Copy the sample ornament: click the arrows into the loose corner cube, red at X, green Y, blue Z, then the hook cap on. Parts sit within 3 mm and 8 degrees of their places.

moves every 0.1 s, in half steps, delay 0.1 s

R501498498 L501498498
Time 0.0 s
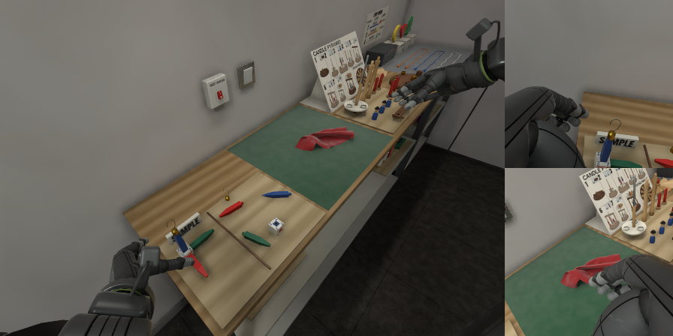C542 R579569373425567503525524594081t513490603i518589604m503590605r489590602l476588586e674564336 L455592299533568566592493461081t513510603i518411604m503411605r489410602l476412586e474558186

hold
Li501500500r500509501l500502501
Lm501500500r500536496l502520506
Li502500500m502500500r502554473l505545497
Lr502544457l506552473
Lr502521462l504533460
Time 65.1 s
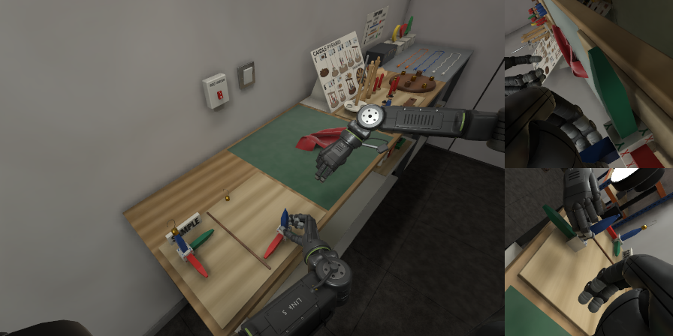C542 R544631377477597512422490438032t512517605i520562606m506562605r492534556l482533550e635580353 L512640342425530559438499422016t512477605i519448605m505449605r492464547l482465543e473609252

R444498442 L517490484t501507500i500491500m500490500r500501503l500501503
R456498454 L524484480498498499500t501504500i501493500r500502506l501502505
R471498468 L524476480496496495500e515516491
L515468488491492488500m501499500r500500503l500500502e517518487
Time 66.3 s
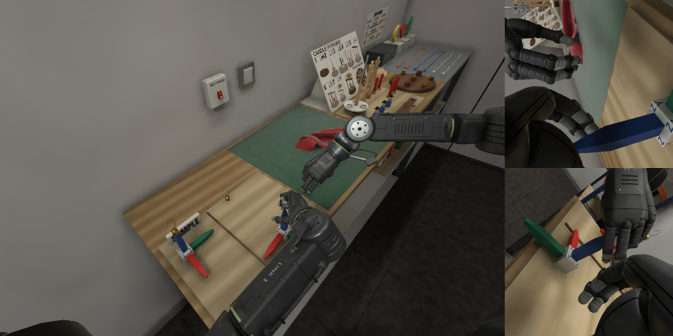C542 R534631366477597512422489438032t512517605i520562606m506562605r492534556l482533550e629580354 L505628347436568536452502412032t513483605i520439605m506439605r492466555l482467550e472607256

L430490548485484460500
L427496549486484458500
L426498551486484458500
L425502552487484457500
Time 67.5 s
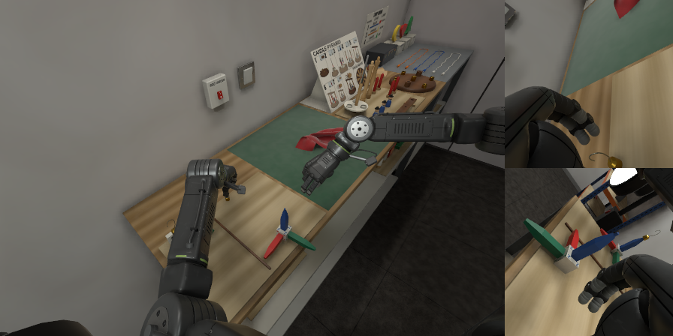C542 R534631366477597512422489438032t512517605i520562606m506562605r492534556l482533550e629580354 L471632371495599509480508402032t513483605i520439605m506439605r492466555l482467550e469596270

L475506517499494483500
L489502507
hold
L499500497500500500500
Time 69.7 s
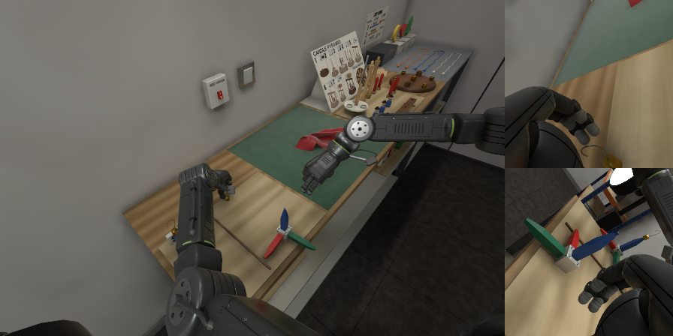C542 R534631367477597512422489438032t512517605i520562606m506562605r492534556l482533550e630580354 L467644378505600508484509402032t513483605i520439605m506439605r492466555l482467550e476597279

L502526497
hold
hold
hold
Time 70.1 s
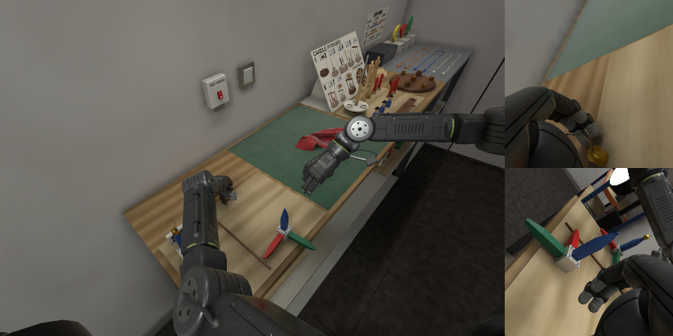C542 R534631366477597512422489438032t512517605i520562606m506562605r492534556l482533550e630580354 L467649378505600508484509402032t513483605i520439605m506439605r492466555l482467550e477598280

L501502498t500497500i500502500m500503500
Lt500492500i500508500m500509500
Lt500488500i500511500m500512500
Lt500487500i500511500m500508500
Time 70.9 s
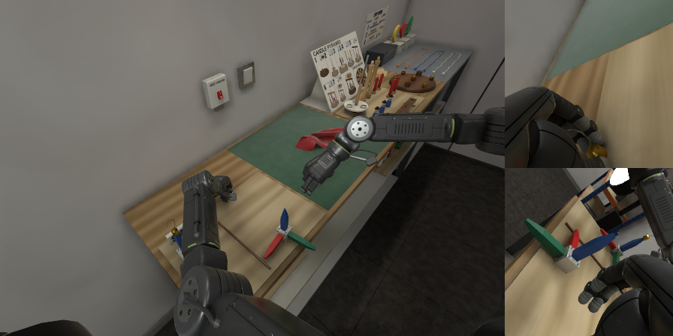C542 R534631366477597512422489438032t512517605i520562606m506562605r492534556l482533550e629580354 L467649378505600508484509402008t513471604i520450605m505451605r492466554l482467548e477598280

L501498498t501485495m500508497l501499498
L502494497r500500498
L505484496500500500500r500500498l500500498
L510472492r500500498l500500498
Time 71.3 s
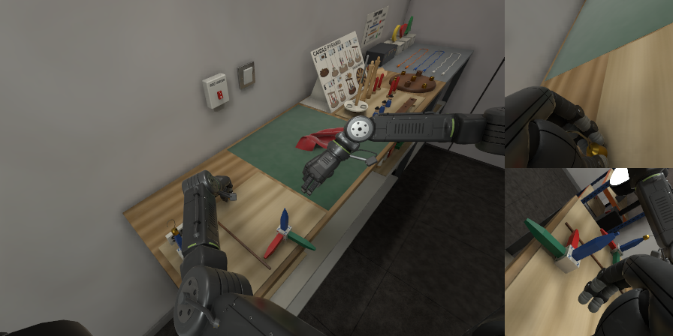C542 R534631367477597512422489438032t512517605i520562606m506562605r492534556l482533550e630580354 L467649378505600508484509402007t513471604i520451605m505451605r492466551l483466546e477598280

L522458480500502500500
L540448466500504500500t500486495r500500498l500500498e470498460
L559440450500506500500
L577436437500508500500r499500498l500499499
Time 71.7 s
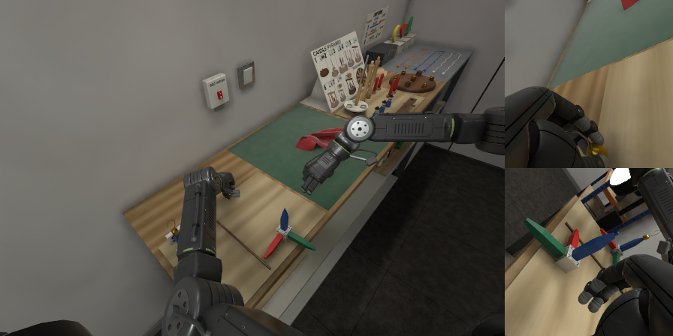C542 R534631367477597512423489438032t512517605i520562606m506562605r492534556l482533550e630580354 L473641373504600508482509402007t513471604i520451605m505451605r492466549l482466544e473598273

L587436429499510497500
L591434425499512497500
L594434424499512497500r500499499l500499499
R501498498 L594436424498512499500
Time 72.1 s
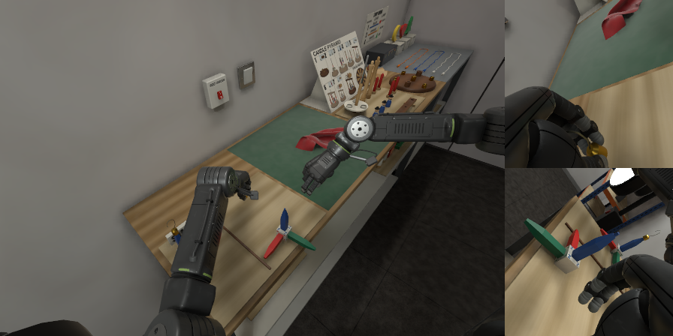C542 R534631366477597512423489438032t512517605i520562606m506562605r492534556l482533550e629580354 L487630362505600508477509403007t513471604i520451605m505451605r491466548l482465543e468599263

L594436424498512499500
L594436424498510499500
L587444429498510499500
L577456437498510499500r500499499e487488490
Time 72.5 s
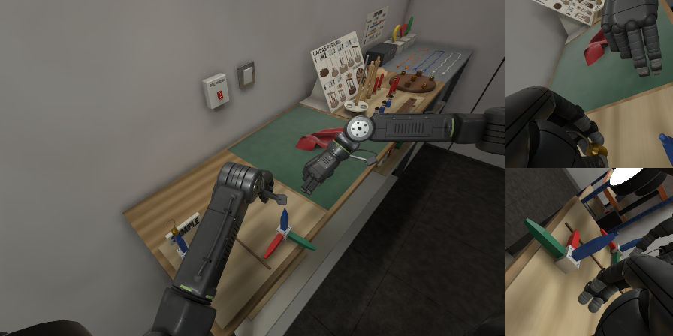C542 R534631366477597512423489438032t512517605i520562606m506562605r492534556l482533550e629580354 L503619349505600508471509405007t513471604i520451605m505451605r492465547l482465543e465598257

L558474452e487484494
L542488467499506497500e488484497
L524502480
L511506490
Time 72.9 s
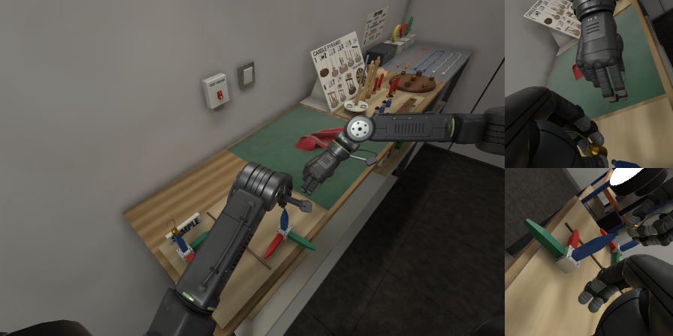C542 R534631366477597512422489438032t512517605i520562606m506562605r492534556l482533550e629580354 L511616343506600508468509406007t513471604i520451605m505451605r492464547l482465543e463596256

L505506496
hold
hold
L501500498
hold
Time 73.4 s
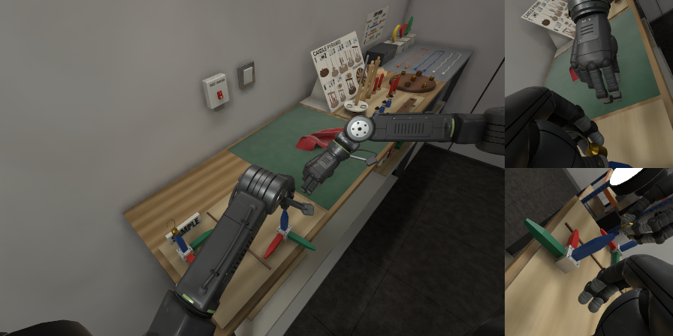C542 R534631366477597512422489438032t512517605i520562606m506562605r492534556l482533550e629580354 L511617342506600508467509406007t513471604i520451605m505451605r492464547l482465543e463596256

hold
L499500497501500506500
L499502494503500511500
L499506494503500514500
L499508494503500514500
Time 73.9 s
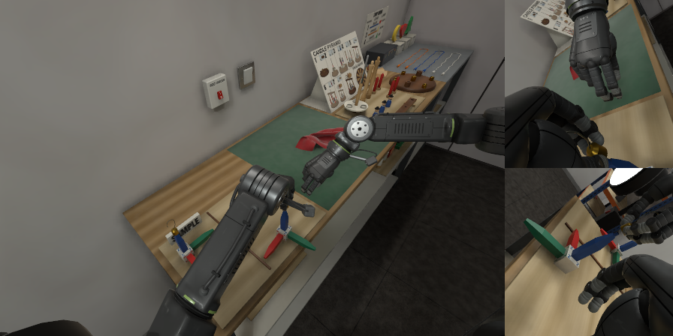C542 R534631366477597512422489438032t512517605i520562606m506562605r492534556l482533550e629580354 L511618342502600509467509406007t513471604i520451605m505451605r492464547l482465543e463596256

L500512496504500509500
L500512496
L502512497
L501510498t499486495
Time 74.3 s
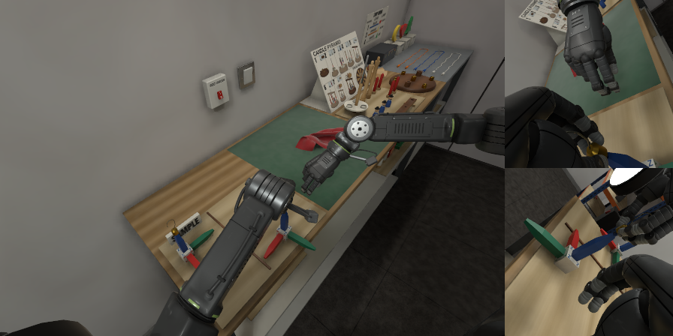C542 R534631366477597512422489438032t512517605i520562606m506562605r492534556l482533550e629580354 L510620342498599510467509406007t513471604i520451605m505451605r492464547l482465543e464597255

hold
hold
L501500498
hold
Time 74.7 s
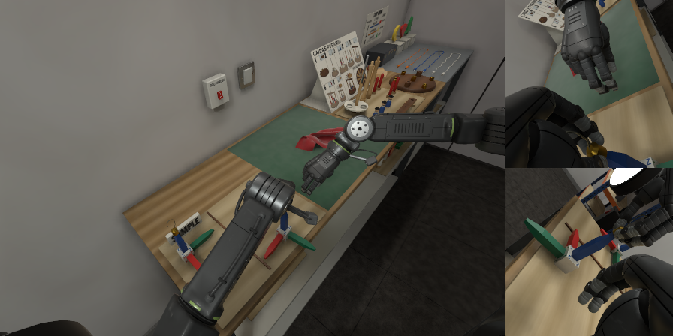C542 R534631366477597512422489438032t512517605i520562606m506562605r492534556l482533550e629580354 L510621342498599510467509406007t512471604i520451605m505451605r492464547l482465543e464597255

hold
Lt500493498i499503499m500504498
Lt501500500i500501500m500501500
L501496498t500501500i500499500m500499500
L501494498t500501500i500498500m500498500
L501488498t499501500i500497500m500497500
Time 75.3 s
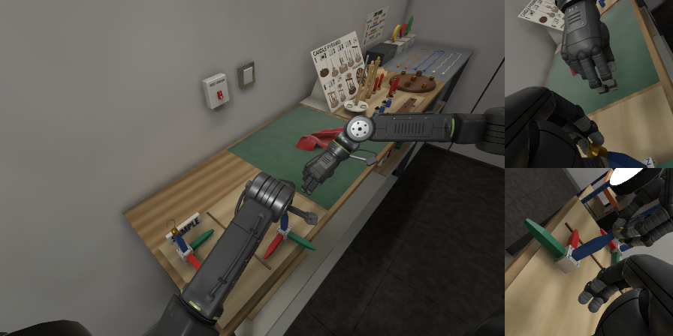C542 R534631366477597512422489438032t512517605i520562606m506562605r492534556l482533550e629580354 L510621342498599510467509406010t513473604i520450605m506450605r492464547l482465543e464597255

L501482498t500502500i500497500m500497500
hold
Lt500502500m500498500r500500501l500501501
Li500499500r500502505l501503503
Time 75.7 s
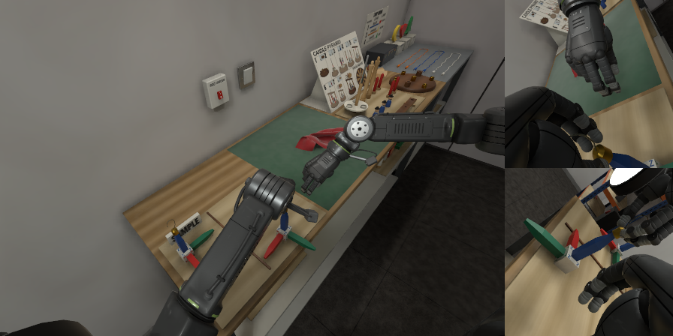C542 R534631366477597512422489438032t512517605i520562606m506562605r492534556l482533550e629580354 L510619342498599510467509406015t513474604i520447605m506447605r492464547l482465543e463597255

Lt500501500r500501504l500501504
L501498498l500501503
Lr500500502l500499503
Lt500495500i500503501m500506500r500501505l501501504
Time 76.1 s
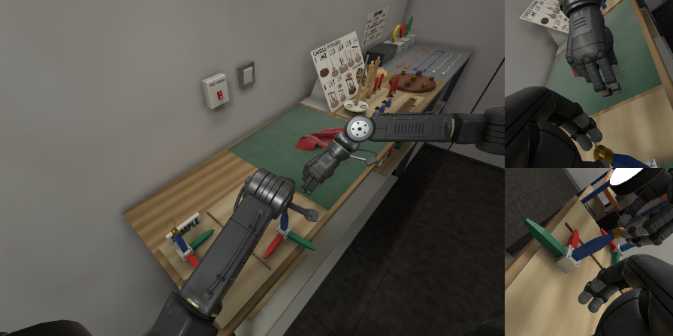C542 R534631366477597512422489438032t512517605i520562606m506562605r492534556l482533550e629580354 L510618342498599510467509406017t512475604i520446605m506446605r492466551l482467547e463596255

L501498498499502502500
Lt500495500i500505500m500506500
Lt500497499i500503499m500502499
Lt501490497i499506498m499505498r500499499l500499499
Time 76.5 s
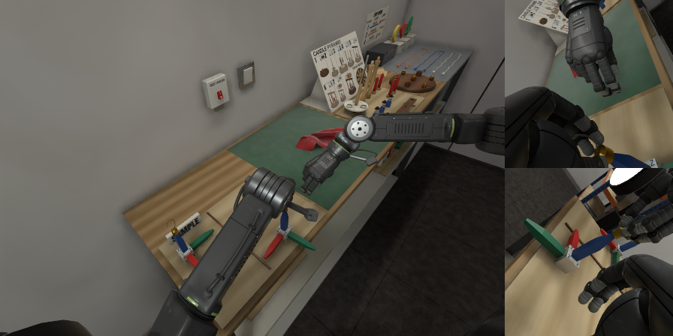C542 R534631366477597512422489438032t512517605i520562606m506562605r492534556l482533550e629580354 L510618342497599510466508406007t513471605i520450606m506452606r492467556l482468550e463596256

Lt501489496i499506498m499505497r500500497l500500498
Lt501494498i499503499m500504498
Lt500497499r500500498l500500498
Lr500499498
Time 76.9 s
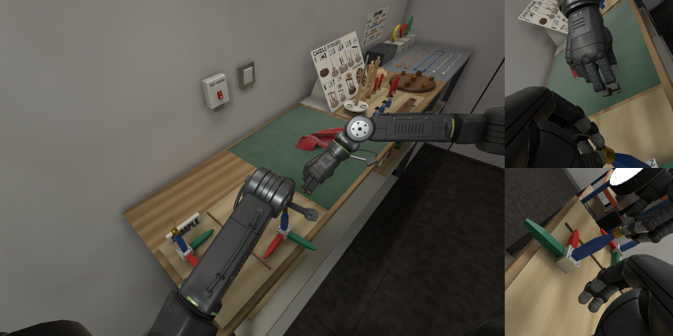C542 R534631366477597512422489438032t512517605i520562606m506562605r492534556l482533550e629580354 L510618342497600510466508406002t513467603i520452605m505453605r492466553l482467548e463596256

L501502498500498500500
L502506497l500499499
L502512497
L502516497
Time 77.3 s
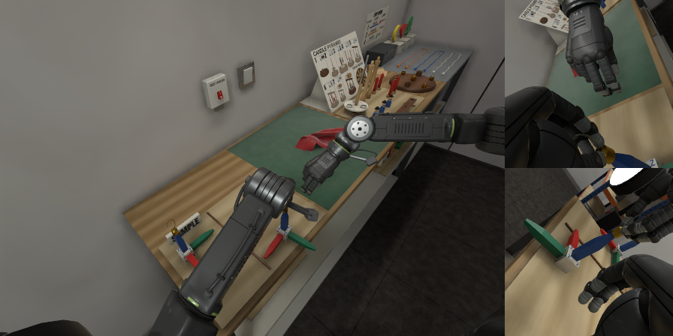C542 R534631366477597512422489438032t512517605i520562606m506562605r492534556l482533550e629580354 L510618342497599510467508406002t513467603i519453604m506453604r492466552l482466547e463596256

L501518498
L501518498
hold
hold
L501506498i500502500m500502500
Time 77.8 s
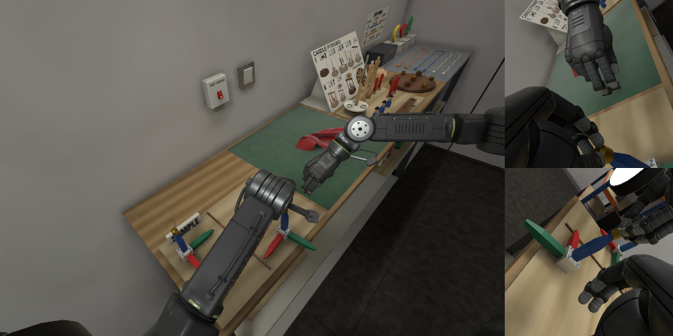C542 R534631366477597512422489438032t512517605i520562606m506562605r492534556l482533550e629580354 L510619342497599510467509406002t512467603i519452604m506452605r492465551l482466547e464597255

L501498498t500499500i500501500m500501500
L501498498t500501500i500499500m500499500
Lt500502500
Lt500502500i500498500m500498500
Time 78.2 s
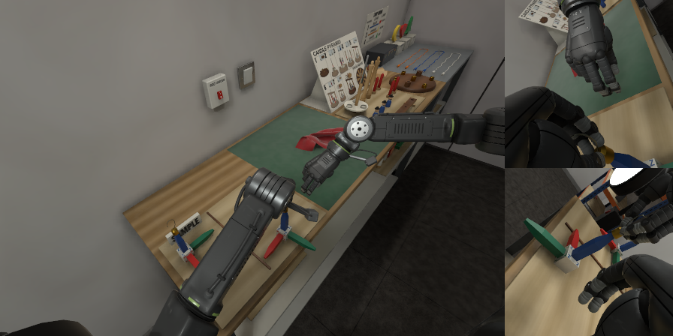C542 R534631367477597512422489438032t512517605i520562606m506562605r492534556l482533550e629580354 L510619342497600509467508406004t512468603i520451605m506451605r492465551l482466547e464597256

Lt500503500i500497500m500497500
Lt500507501i500493500m500493500r500500501l500500501
L501498498t501515501i500487500m500488500r500500502
L501492498t501518501i500483501m500484500r500501502l500501502
L501484498t500515501m500487501r500501502l501501502
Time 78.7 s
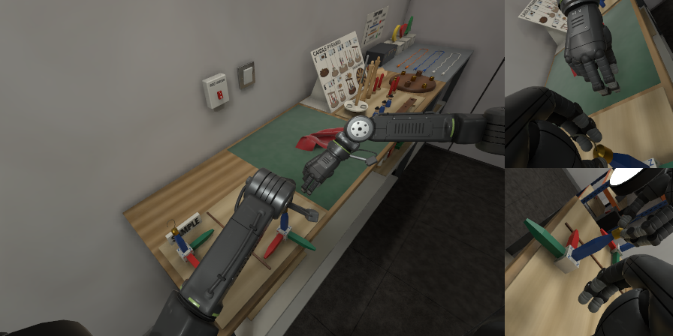C542 R534631366477597512422489438032t512517605i520562606m506562605r492534556l482533550e629580354 L510619342497600509467508406024t512478604i520441605m506442605r492466553l482466547e464597256

L501470498m500492500r500500502e489478510
L502456497i500498500r500500502l500500501e480460513
L497444493500498500500t500501500l500500501e468442510
L488436485500496500500e462428505
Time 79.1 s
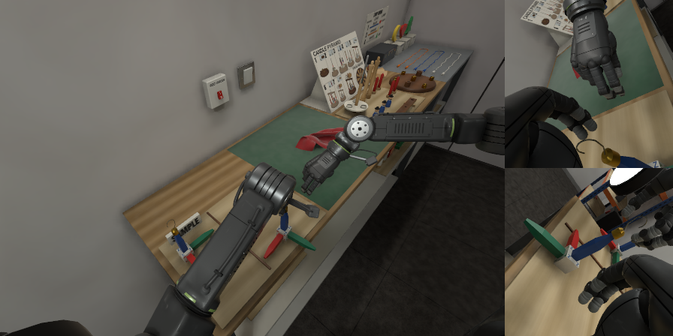C542 R534631366477597512422489438032t512517605i520562606m506562605r492534556l482533550e629580354 L510614342497599510467508406046t512490605i520431605m506432605r492466555l482467549e461591257

L471436475500490500500e460426485
L453438462500482500500e464434463
L431450448501474498500e467442432
L415462436501470498500
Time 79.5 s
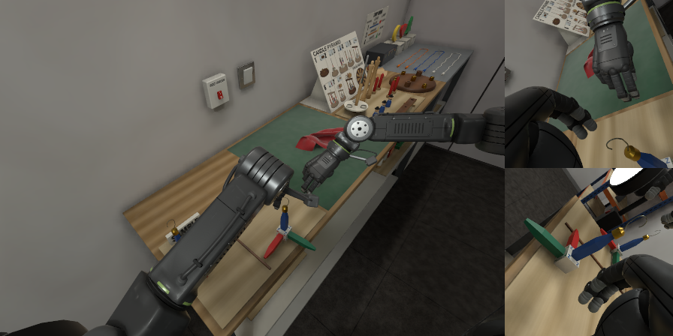C542 R534631367477597512423489438032t512517605i520562606m506562605r492534556l482533550e629580354 L505603337496599510473508404046t512490605i520431605m506431605r492466555l482467550e454579252

L405476429500468500500
L402488427497466501500
L408500431497468501500
L420508439498472499500
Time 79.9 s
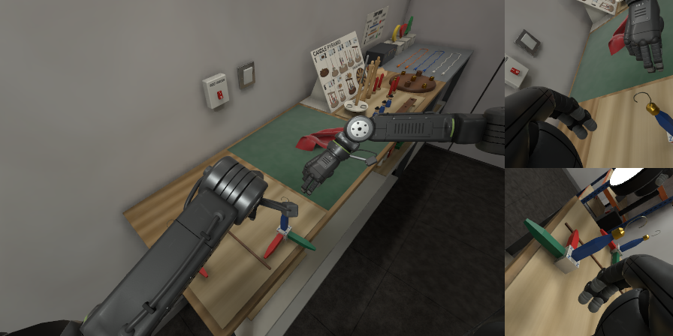C542 R534631366477597512423489438032t512517605i520562606m506562605r492534556l482533550e629580354 L488599326495599509493509401046t512490605i520431605m506431605r492466555l482467550e451569232

L441512454500478500500
L461510468499486502500
L480506483499492502500
hold
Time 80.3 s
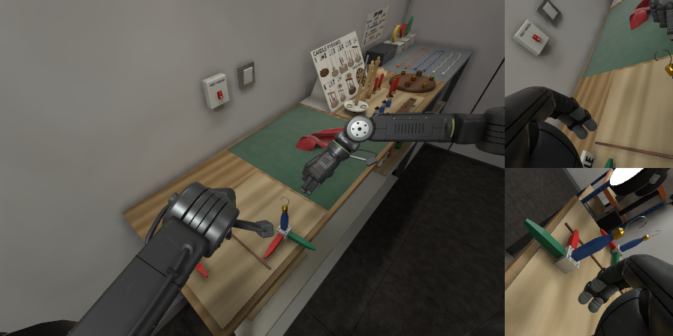C542 R534631366477597512422489438032t512517605i520562606m506562605r492534556l482533550e629580354 L478601318494600508505508400046t512490605i520431605m506431605r492466555l482467550e451562222

L499500497
hold
hold
hold
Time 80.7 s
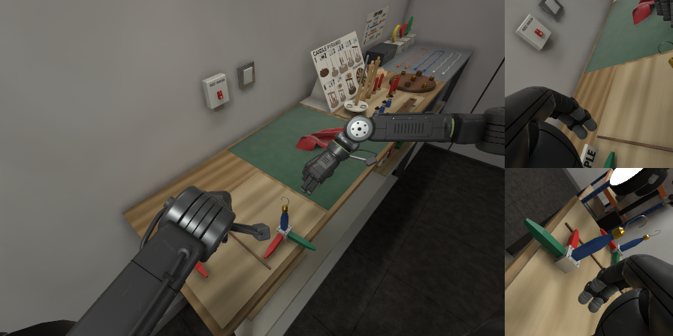C542 R534631366477597512422489438032t512517605i520562606m506562605r492534556l482533550e629580354 L478601318494600508505508400046t512490605i520431605m506431605r492466555l482467550e451562222

hold
hold
hold
hold
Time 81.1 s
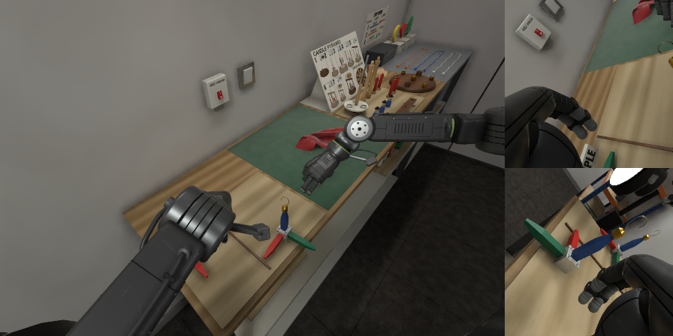C542 R534631366477597512422489438032t512517605i520562606m506562605r492534556l482533550e629580354 L478601318494600508505508400046t512490605i520431605m506431605r492466555l482467550e451562222

hold
hold
hold
hold
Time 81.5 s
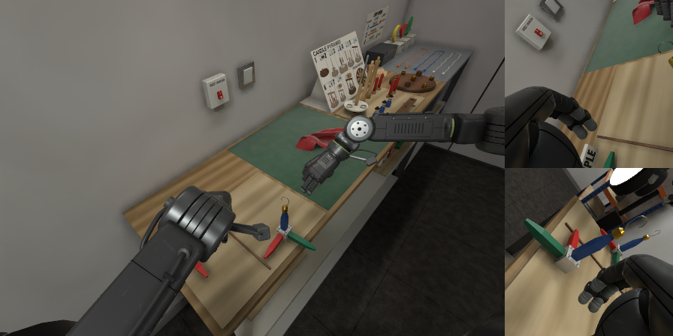C542 R534631366477597512422489438032t512517605i520562606m506562605r492534556l482533550e629580354 L478601318494600508505508400046t512490605i520431605m506431605r492466555l482467550e451562222

done
